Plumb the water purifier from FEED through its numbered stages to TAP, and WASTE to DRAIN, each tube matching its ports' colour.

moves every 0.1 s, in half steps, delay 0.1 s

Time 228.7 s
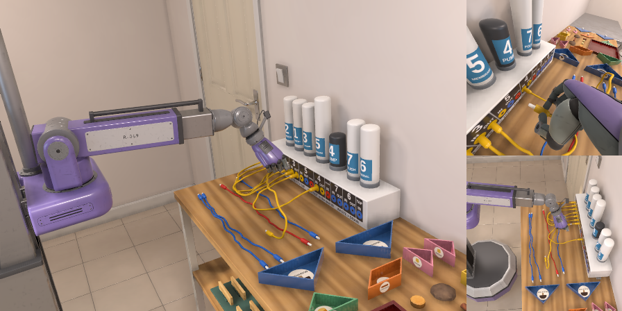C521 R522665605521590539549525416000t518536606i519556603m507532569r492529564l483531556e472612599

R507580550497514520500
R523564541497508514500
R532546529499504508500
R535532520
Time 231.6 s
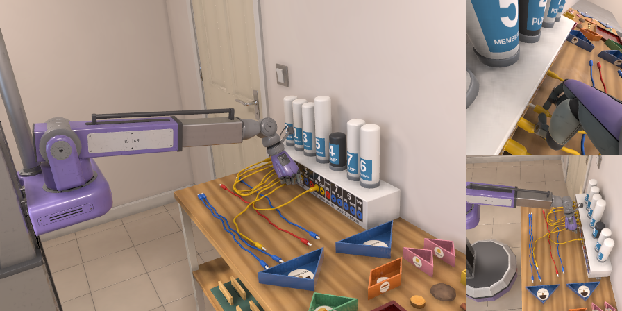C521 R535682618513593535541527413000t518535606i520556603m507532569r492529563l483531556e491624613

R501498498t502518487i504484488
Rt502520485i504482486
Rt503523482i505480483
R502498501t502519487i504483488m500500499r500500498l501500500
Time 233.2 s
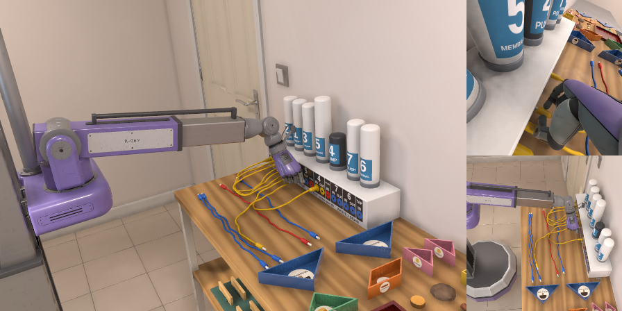C521 R538682619515592535539527412001t517531606i519561604m507532569r492529563l482531555e493624615

Rt501500499m500501511r500501508l500501508
R494500498495498502500m499503511l500501506
R489500496488498504500i500499500m499502507r499502506l500501507
R483500494481496506500t500501499m499503505r499502506l500501506
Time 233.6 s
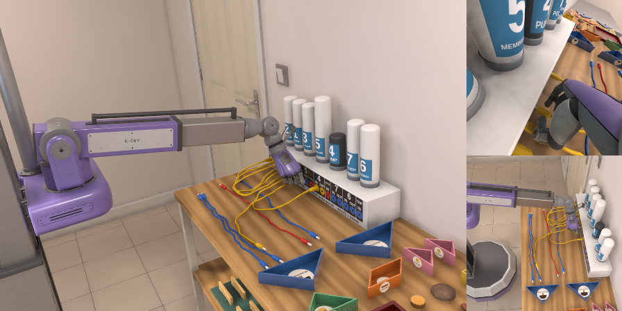C521 R537682618513594532540525412005t518530604i518565605m506534583r492530573l482531565e493624615

R481500493478496507500m500501503r499501503l500501506
R485500494481496506500m500501503r500501502
R491498495t500501500
hold
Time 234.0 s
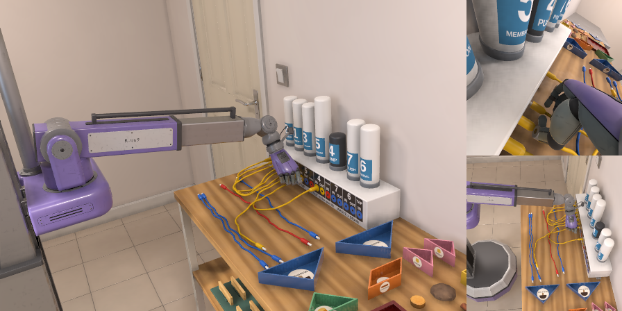C521 R534682617509597522541516410005t518530604i518565605m506536586r491531578l482532569e492625619

hold
Rt500503500i501497499
R498498499t500505500i501495499
hold
Ri500496499
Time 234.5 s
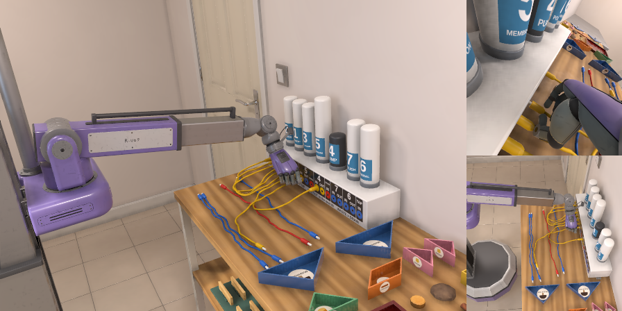C521 R534682617509597521541516410000t518534604i519561604m506536587r491532578l482532570e492625619

Ri500496499
Rt500502500i501496499
Rt500503500i501496499
Rt500499499i500500501
Rt501508494i501492495m500500498r500499497l500500499
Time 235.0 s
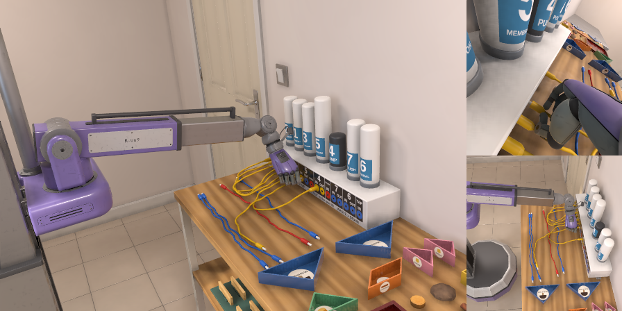C521 R534682617509597521541516410000t518536604i519557603m506536587r491532578l482532570e492625619

Rt502517488i503485488m500498496r500499496l501499497
Rt503524483i505480482m500498496l501499496
Rt505526481i506478480m500498496r500499496l502499496
R506498502t506527479i506478480m500498496r500499496l502500496
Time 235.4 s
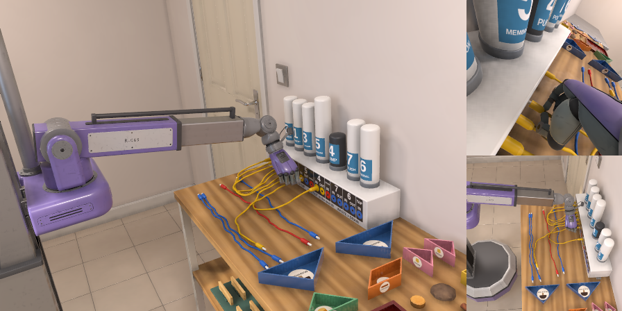C521 R533682617509597521541516410000t516539603i520553601m506534583r492531575l483531566e492625619

R512498507500502500500m500498496r500499496l501500496
R519498512500506500500t506526478m500499496r500499496l501499496
R522500515500510500500i506479480m500499496r500499496l500499496
R523500517500512500500t507525477m501499496r500499496
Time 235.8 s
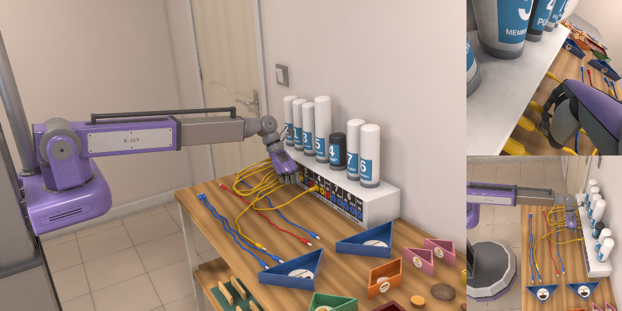C521 R534682617509597521538516409000t515541604i520554602m506532578r492530571l484530561e494626621

R523502517500512500500t507525476i506478479m501499496r500499496
R521500517501508498500m500499496r500499496l500501498
R522502515
R520502514500500500500m500500497r500500496
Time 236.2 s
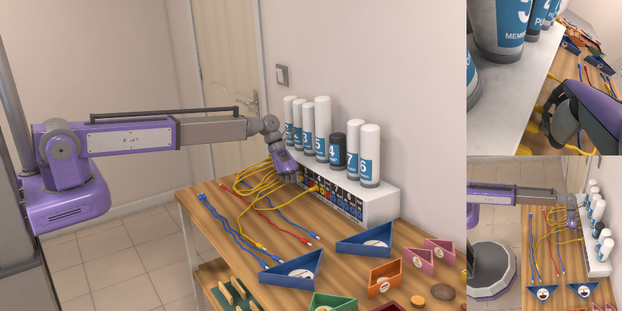C521 R535682618511597520531516406000t515541604i520554602m507531574r492528567l483530558e495626622

R520500516
hold
Rm500501498r500501497l501500500
R517500511500496500500t507522479i505479481m500501500r500500499l500500501
R509498504500490500500t505512490i502490492m499502505r500500503l500501504
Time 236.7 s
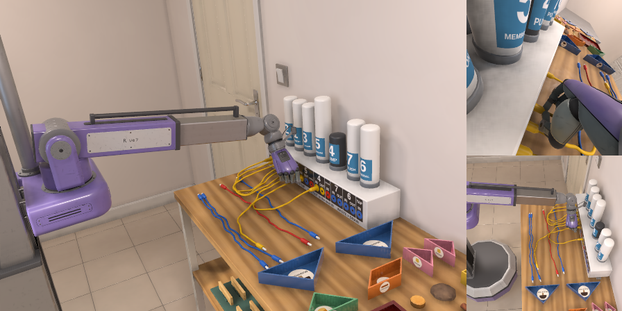C521 R535682618512597521531516406000t514542604i520554602m507532571r492529565l483531557e495626622

R504496501498488499500t503495498i500505501m499503514r499502510l500501511
R500496500t502489501i498510502m499503510r499501508l500500508
R494496498501496498500t503488502i498512503m500503509l500500505
R486496492502496494500i497510503m500501505r500501503l500500502
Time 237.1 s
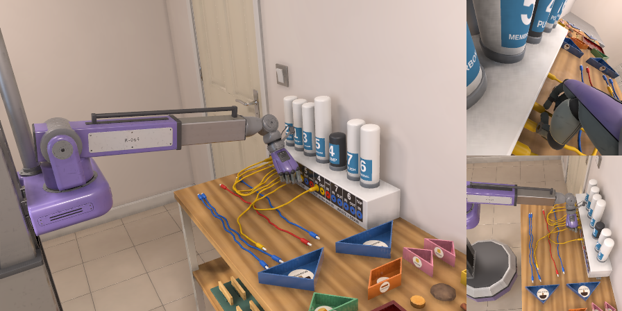C521 R535682618511597521536515408000t516534604i518563604m506535583r491530574l483531565e493625621

R476494489504494489500t501495500i499503501m500501504r500501503l500501502
R469490486505494487500i500499500r500501503l500501502
R473488486506496489500t500501499r500501502l500501505
R484492492505498493500
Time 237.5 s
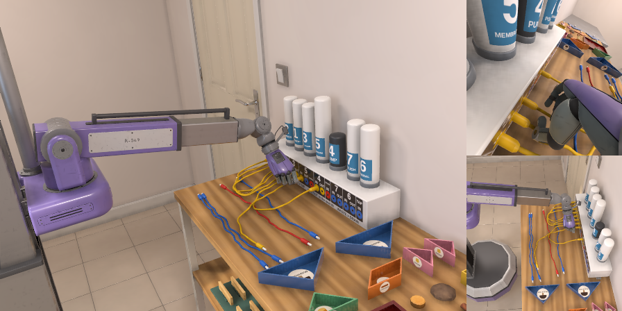C521 R531681616517596524540515410007t518529604i518566605m506536586r491531577l482532567e487625618

R495496496l500501502
Rt500501500l500501501
hold
Rt500499500i500501500l500500501
R493492495
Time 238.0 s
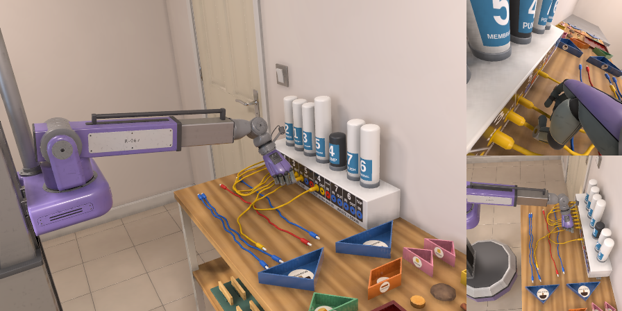C521 R530680615519595525541516410005t518531604i518565605m506536586r492532578l482532570e483625616

R486484491
R475476480500506500500
R468470466498512499500
R459472444498526499500
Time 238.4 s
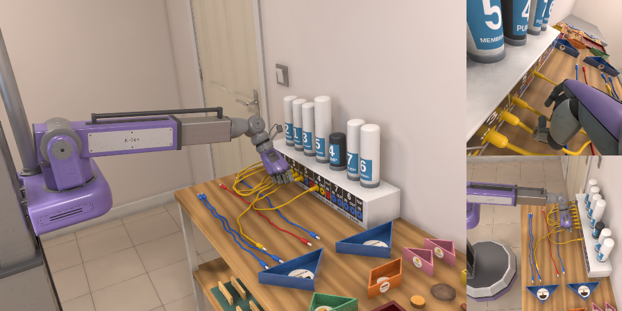C521 R526677612520595524538516409006t518530604i518566605m506536587r492532578l482532570e480621614

R454476423498536499500
R451486403498550499500
R453494392497556501500
R453498386497562501500
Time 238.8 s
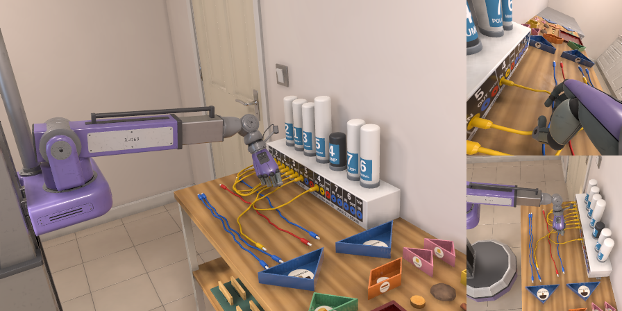C521 R518674595526595517510515402006t518530604i518566605m506536587r492532578l482532570e475619605

R453500386497562501500
R454500384497564501500
R454500384497564501500
R456500385495564502500
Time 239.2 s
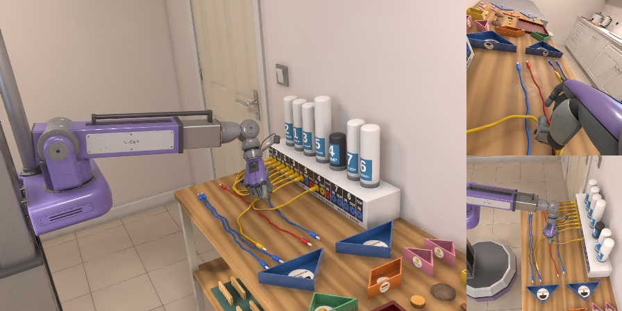C521 R510674576530595506475514404006t518530604i518566605m506536587r492532578l482532570e475619595

R456504385495564502500
R456512385497564503500
R455518387497562503500
R460524397497556503500
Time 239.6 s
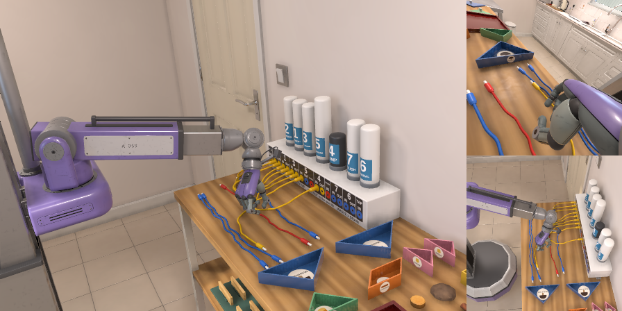C521 R501675552528596491435512425006t518530604i518566605m506536587r492532578l482532570e478621576

R466526410497548503500
R475524435499536502500
R484516458499524502500
R491508479
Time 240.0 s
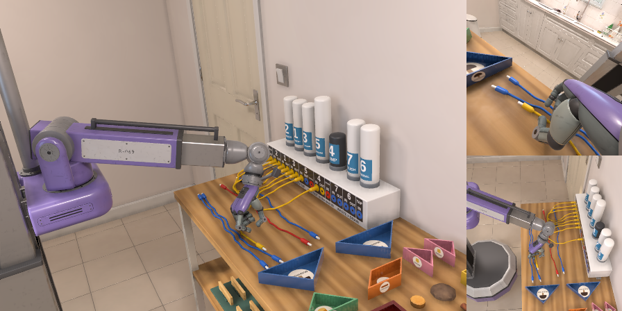C521 R495680538524596483418511444006t518530604i518566605m506536587r492532578l482532570e480625564

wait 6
R500500500
hold
hold
hold
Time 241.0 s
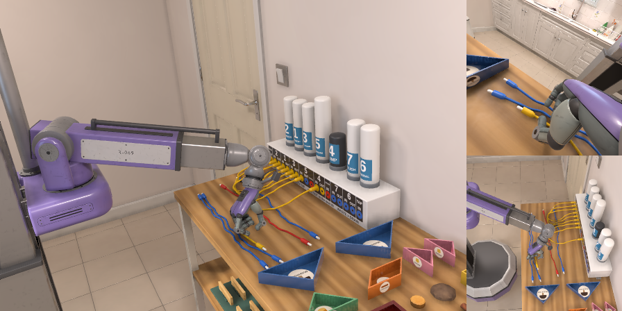C521 R495681537523596482417510445006t518530604i518566605m506536587r492532578l482532570e480626563

R508508490499500502500
R516518480497500503500
R520526475497500503500
R515528478497498503500
R509526486
